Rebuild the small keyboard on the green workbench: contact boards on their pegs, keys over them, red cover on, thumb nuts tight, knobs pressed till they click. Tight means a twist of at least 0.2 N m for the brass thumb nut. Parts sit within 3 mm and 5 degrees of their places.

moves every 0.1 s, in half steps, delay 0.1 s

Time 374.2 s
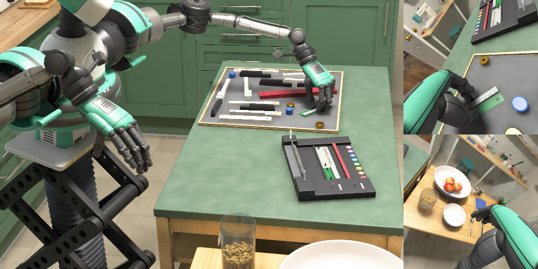C527 R451660542500600500589500455096t515488623i521606624m504606625r487607622l472604602e352646542 L578722722502600498444502583015t515469624i523439625m507439626r490460566l479461560e486656759

Lt500496500i500503500m500501500
Lt500496500i500499499
Lt500496500m500499499
Lt500495500i500499500
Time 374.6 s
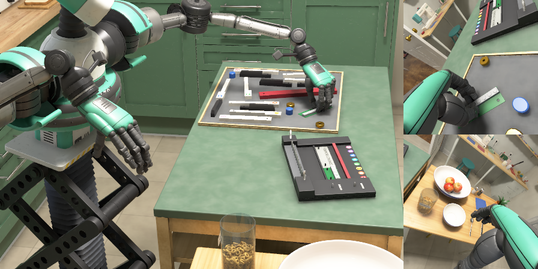C527 R451660542500600500589500455096t515488623i521606624m504606625r487607622l472604602e352646542 L578722722502600498444502583011t515466624i524440625m507440626r490460566l479461560e486656759

Lt500495500i500499501
Lt500497499i500501500m499504499r500500499l500500499
Lt500497498i500502499r500500498l500499498
Lt500495498i500504499m500506499r500500497l501500497
Li500503500r500500497
Li500502500l500500498
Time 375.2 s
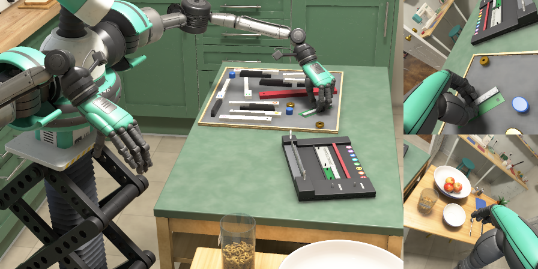C527 R451660542500600500589500455096t515488623i521606624m504606625r487607622l472604602e352646542 L578722722502600498444502583009t515464624i524440625m506441626r490460564l479461557e486656759

Lr500499498
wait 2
L500500500
L500498502
L500492502
L500486500l501499499
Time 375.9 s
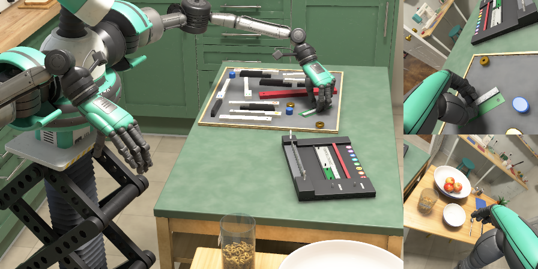C527 R451660542500600500589500455096t515488623i521606624m504606625r487607622l472604602e352646542 L578722722502600498444502583008t515464624i524441626m507441626r491459561l478461556e486656759

L498482500
L498480500
L500480500
L502480500
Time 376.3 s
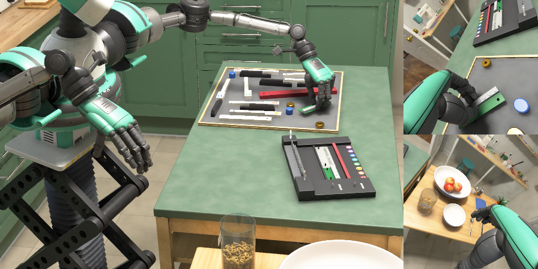C527 R451660542500600500589500455096t515488623i521606624m504606625r487607622l472604602e352646542 L578718722502600498444502583008t515464624i524441626m507441626r491459561l479460555e486655759

L500480500
L500482500
L500488500
hold
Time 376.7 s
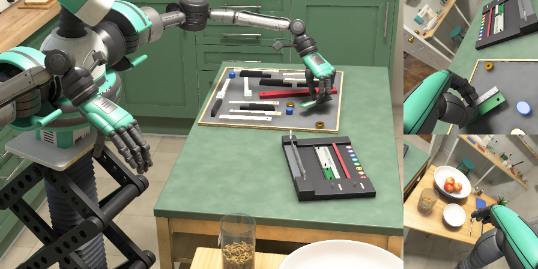C527 R451660542500600500589500455096t515488623i521606624m504606625r487607622l472604602e352646542 L578714722502600498444502583008t515464624i524441626m507441626r491459561l479460555e485654760

hold
hold
L498482498
L499464492500496500500
L497456466500486500500
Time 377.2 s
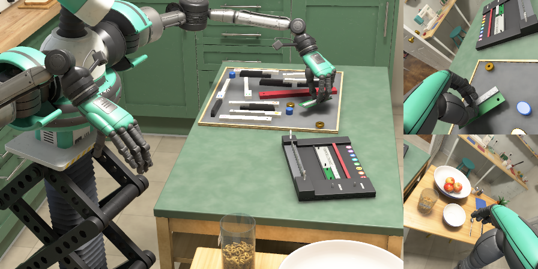C527 R451660542500600500589500455096t515488623i521606624m504606625r487607622l472604602e352646542 L578712722502600498443502582008t515464624i524441626m507441626r491459561l479460555e485654760

L496462431500474500500t501494498r499500499
L495476403500464500500
L494492389500458500500
L495498383498454500500e526492478
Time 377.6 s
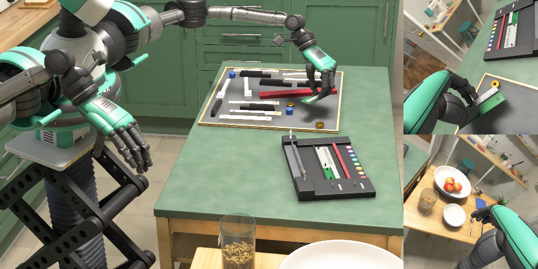C527 R451660542500600500589500455096t515488623i521606624m504606625r487607622l472604602e352646542 L577706709502600499430502572008t515464624i524440626m507441626r490459561l479460555e484653761

L495498383498454500500
L495496383498454498500
L493500383500454500500
L495504383500454500500
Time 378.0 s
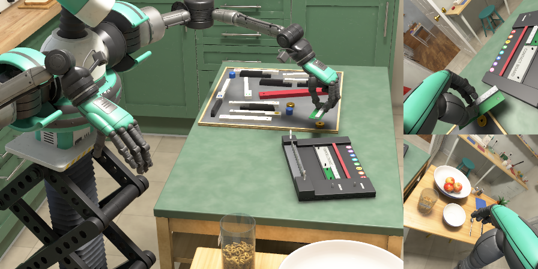C527 R451660542500600500589500455096t515488623i521606624m504606625r487607622l472604602e352646542 L576705682502600499409502541008t516464624i524440626m507442626r490459560l479460555e494652750

L494506385500454500500
L493514395500458500500e551500408
L494520407500464498500e540500411
L497528427500472498500
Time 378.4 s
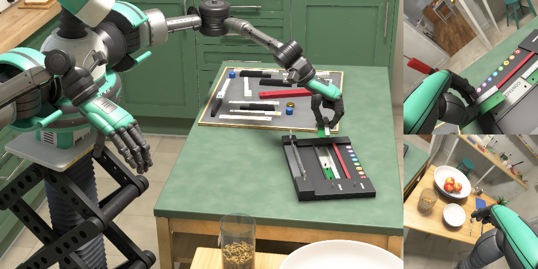C527 R451660542500600500589500455096t515488623i521606624m504606625r487607622l472604602e352646542 L575707661502600500401502514008t516464624i524440626m507442626r490459560l479460555e503652736

L497534447500478500500
L499536472
L499528490500496500500
L498516500
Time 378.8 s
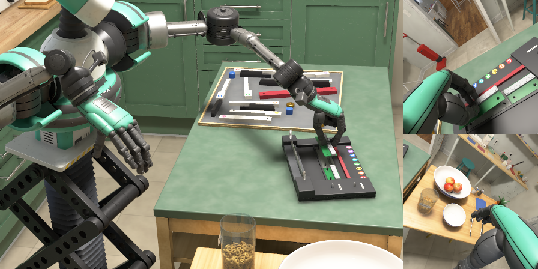C527 R451660542500600500589500455096t515488623i521606624m504606625r487607622l472604602e352646542 L574714649502600501400502498008t516464624i524440626m507442626r490459560l479460555e507654723

hold
L500500500
L500500500
L500502500
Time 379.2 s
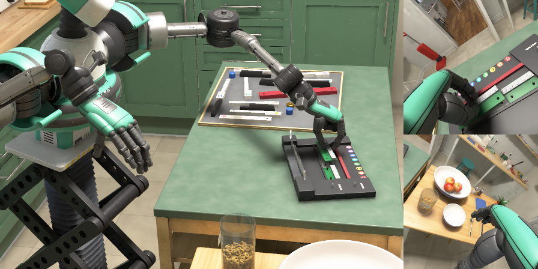C527 R451660542500600500589500455096t515488623i521606624m504606625r487607622l472604602e352646542 L574716649502600501400502498008t516464624i524440626m507442626r490459560l479460555e507655723

L500508502500506500500
L500516504500510500500
L498518504500508500500
L498514500
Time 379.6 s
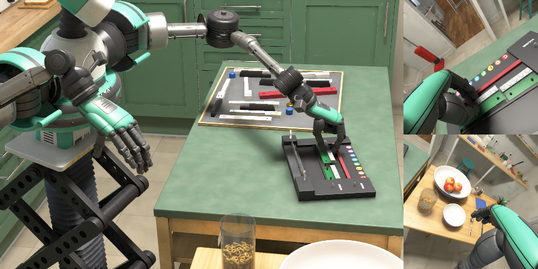C527 R451660542500600500589500455096t515488623i521606624m504606625r487607622l472604602e352646542 L574718649502600501400502502008t516464624i524440626m507442626r490459560l479460555e507656724

L500510500
L500510500
L500508500t499495499m499504498
hold
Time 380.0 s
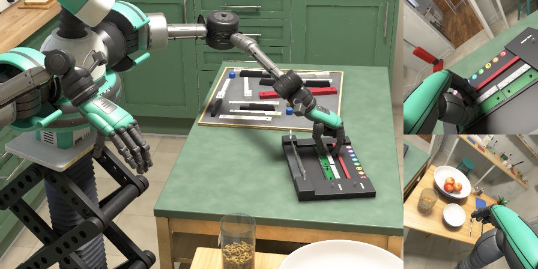C527 R451660542500600500589500455096t515488623i521606624m504606625r487607622l472604602e352646542 L574721649502600501400502503008t516464624i524440626m507442626r490459560l479460555e507657724

hold
Lt500496499i500501500m500503499
Lt500499500m500501500
Lt500501500i500499500m500499500
Lt500502500i500498500m500499500
Lt500502500i500497500m500498500
Lt500503500i500497500m500497500
Lt500504500m500497500
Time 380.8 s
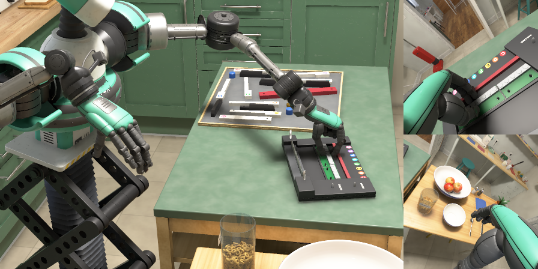C527 R451660542500600500589500455096t515488623i521606624m504606625r487607622l472604602e352646542 L574721649502600501400502503011t516466625i524438626m506440626r490459560l479460555e507657724

Lt500504500
Lt500504500m500498500
Lm500498500
Lm500497500
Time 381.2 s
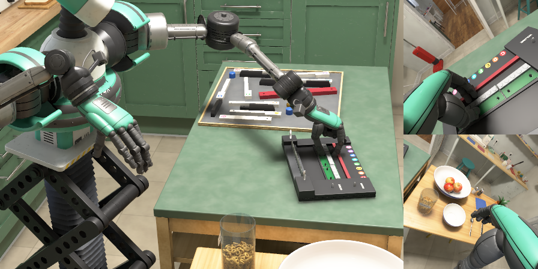C527 R451660542500600500589500455096t515488623i521606624m504606625r487607622l472604602e352646542 L574721649502600501400502503017t515469624i524436626m506439625r490459560l479460555e507657724

hold
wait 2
L500480500m501497502
L500458504t500503501i500498500m501494502r500500501l500500501
L500436524500494502500t500502500m500497500r500500502l500501502e496470520
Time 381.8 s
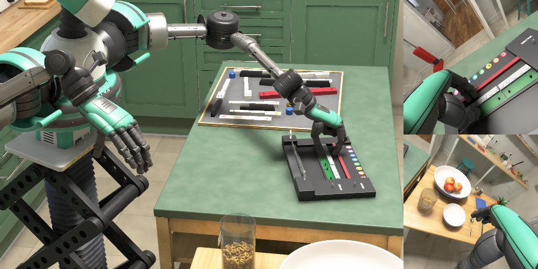C527 R451660542500600500589500455096t515488623i521606624m504606625r487607622l472604602e352646542 L574718649502600501400502503019t515471624i524436626m507436626r490459560l479460555e507657724

L499426550500484502500t500501500m499500499r500501503l500501503
L498442584500474500500r500501503
L498472612500464500500t500499500r500501503l500500502
L499492624500460502500r500500502
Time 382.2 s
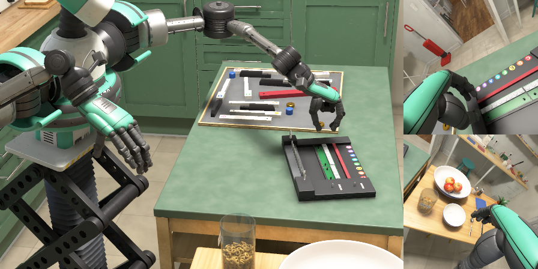C527 R451660542500600500589500455096t515488623i521606624m504606625r487607622l472604602e352646542 L574706666502600501401502485022t515472624i524435626m506435625r490460564l478461558e503651735

L499498626500460502500r500500502l501500501
L499500626500460502500l501500501e464494561
L498500628500460500500
L499500626502460500500
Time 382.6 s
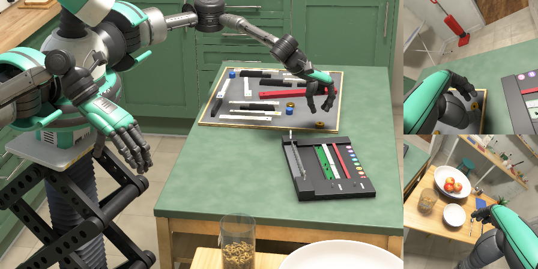C527 R451660542500600500589500455096t515488623i521606624m504606625r487607622l472604602e352646542 L574706689501600500408501460022t515471625i524435626m506435625r490460566l479461559e498651745

L499500626502460502500
L499500626500460502500
L499500626500460500500
L499500626500460500500
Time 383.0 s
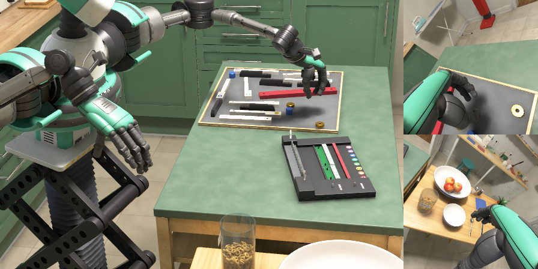C527 R451660542500600500589500455096t515488623i521606624m504606625r487607622l472604602e352646542 L573706716500600501424501435022t515471625i524435626m506435625r490460566l479461559e490651755

L499498626500460500500
L499500626500460500500
L497500626502460500500
L497500626502460500500
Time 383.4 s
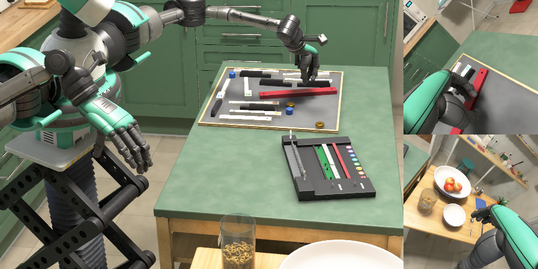C527 R451660542500600500589500455096t515488623i521606624m504606625r487607622l472604602e352646542 L573706743500600500446501416022t515471625i524435626m506435625r490460566l479461559e484652761

L497500624500460500500
L499500626500460500500
L499502622500462500500
L498510614500464500500
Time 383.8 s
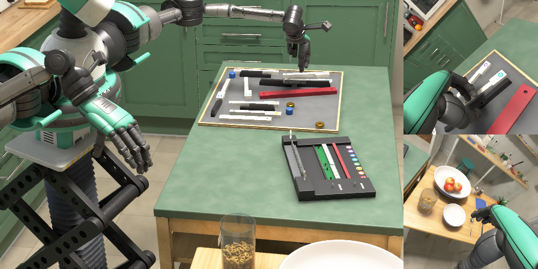C527 R451660542500600500589500455096t515488623i521606624m504606625r487607622l472604602e352646542 L573706770500600500473500404022t515471625i524435626m506435625r490460566l479461559e482652763

L497516602502468500500
L499526582502474500500e522500482
L501532558502480498500
L501532532502488498500
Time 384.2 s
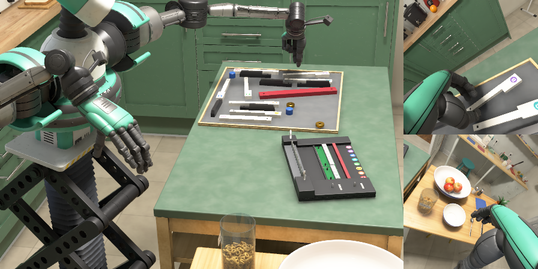C527 R451660542500600500589500455096t515488623i521606624m504606625r487607622l472604602e352646542 L572710790499600500495500400022t515471625i524435626m506435625r490460566l479461559e485652760

L499530514
L502516502
hold
L500500500
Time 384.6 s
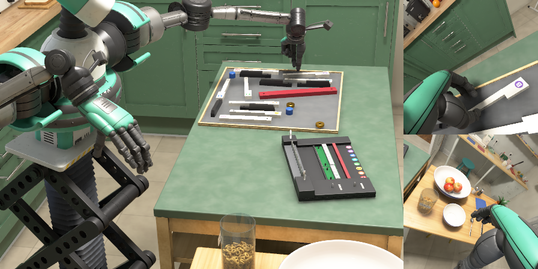C527 R451660542500600500589500455096t515488623i521606624m504606625r487607622l472604602e352646542 L572715793500600500498500400022t515471625i524435626m506435625r490460566l479461559e487654758

hold
L500502500
L500512498
L498522498
L498526500
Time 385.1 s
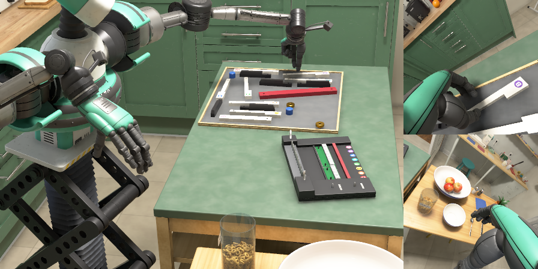C527 R451660542500600500589500455096t515488623i521606624m504606625r487607622l472604602e352646542 L572716793500600501498501400022t515471625i524435626m506435625r490460566l479461559e487654758

L498524500
L500518500
L500512500
L500506500
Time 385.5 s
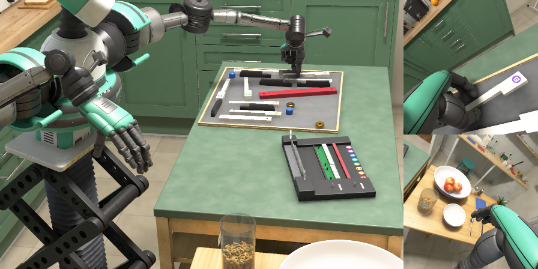C527 R451660542500600500589500455096t515488623i521606624m504606625r487607622l472604602e352646542 L572721793500600501498501400022t515471625i524435626m506435625r490460566l479461559e488655757

hold
hold
Lt500497500i500504500m500503500
Lt500495500i500506500m500505500
Lt500495500i500506500m500505500
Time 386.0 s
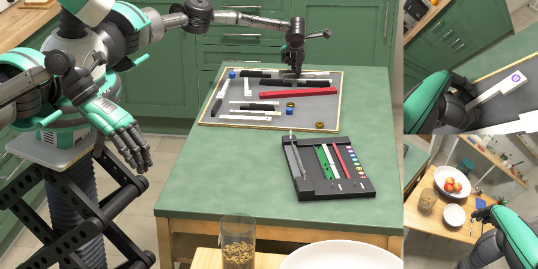C527 R451660542500600500589500455096t515488623i521606624m504606625r487607622l472604602e352646542 L572722793500600501498501400021t515471625i524435626m506435625r490460566l479461559e488655757

Lt499495500i499507500m500505500
Lt499495500i499507500m500505500
Lt500499500i500502499m500505500
Lt500498499i500504499m500501499
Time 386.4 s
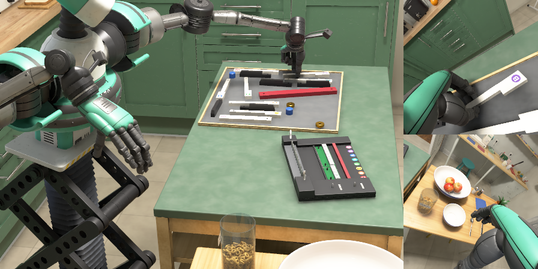C527 R451660542500600500589500455096t515488623i521606624m504606625r487607622l472604602e352646542 L572722793500600501498501400010t515466625i524442626m506441626r490460566l479461559e488655757

Lt501491497i499506498m500503498r500500499l500500499
Lt502483495i498509498m500505497r500500497l500500497
Lt502480493i498510496m500508496
Lr500500497
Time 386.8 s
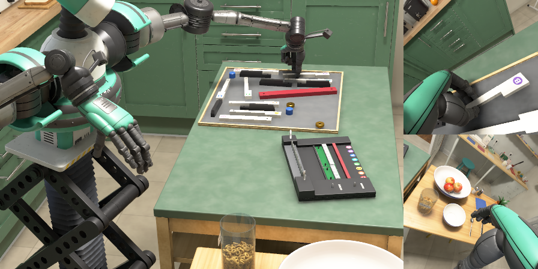C527 R451660542500600500589500455096t515488623i521606624m504606625r487607622l472604602e352646542 L572722793500600501498501400008t515466625i524443626m506442625r490460565l479461558e488655757

Li498511495r500500497l501499498
Li497511496l501499498
Lr500500497l501499498
Lr500500497l500500498
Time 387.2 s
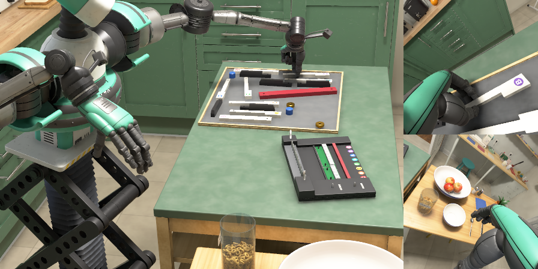C527 R451660542500600500589500455096t515488623i521606624m504606625r487607622l472604602e352646542 L572722793500600501498501400007t515465624i524443626m507442625r490460561l479460555e488655757

L500496500
L500480500r500499497l500500498
L498462496
L496440474500498500500
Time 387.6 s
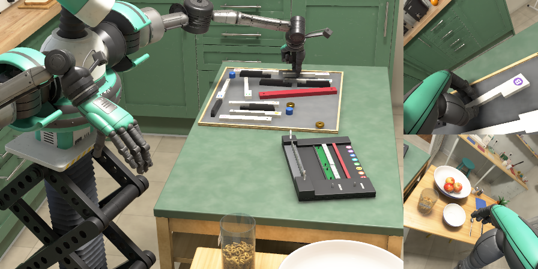C527 R451660542500600500589500455096t515488623i521606624m504606625r487607622l472604602e352646542 L572721793500600501498501400007t515465624i524443626m507442625r490460559l479460553e488655757

L495428447r500499499l500499499
L492440413
L490462385
L492482371500498500500r499499499l500499499
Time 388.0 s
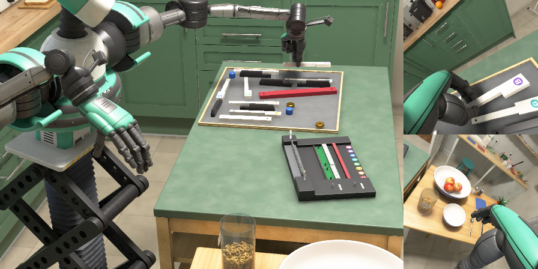C527 R451660542500600500589500455096t515488623i521606624m504606625r487607622l472604602e352646542 L571708783500600501499501400007t515465624i524443626m507442625r490459557l478459552e485652760

L490494367
L490500365e524494476
L488500364500500500500
L488500364500498500500
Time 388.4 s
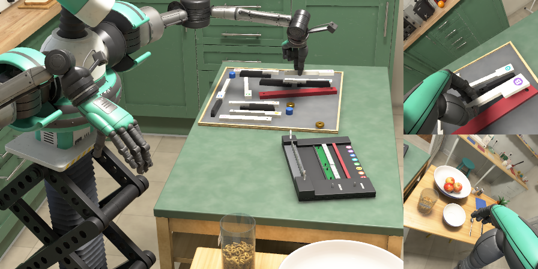C527 R451660542500600500589500455096t515488623i521606624m504606625r487607622l472604602e352646542 L569705752501600501500501400007t515465624i524443626m507442625r490458556l478458551e490651756

L488502364
L490502365
L490500365500500500500e544498438
L488500366500498500500e542496432
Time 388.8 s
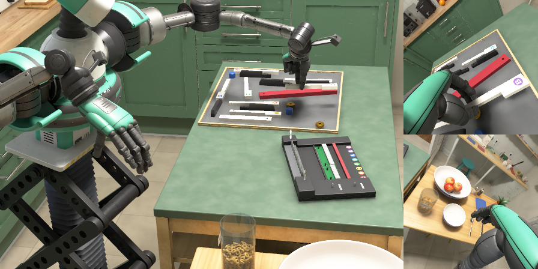C527 R451660542500600500589500455096t515488623i521606624m504606625r487607622l472604602e352646542 L567705727502600502501502400007t515465624i524443626m507442625r490458556l478458551e496652748

L488498366t504481493r500499500e543496420
L488500366e540490411
L488500366500500500500e535482405
L490500369e529480398
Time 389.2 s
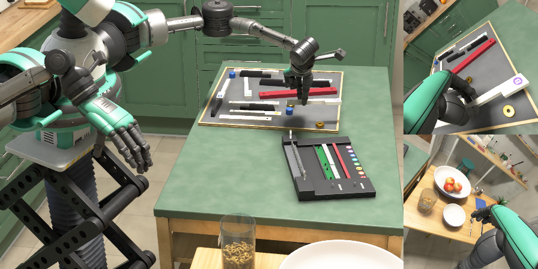C527 R451660542500600500589500455096t515488623i521606624m504606625r487607622l472604602e352646542 L564705698502600503502503400007t515465624i524443626m507442625r490458556l478458551e505651731

L490500371500498500500e522488392
L491502381e511494397
L490506393e503496404
L492514413e498496415
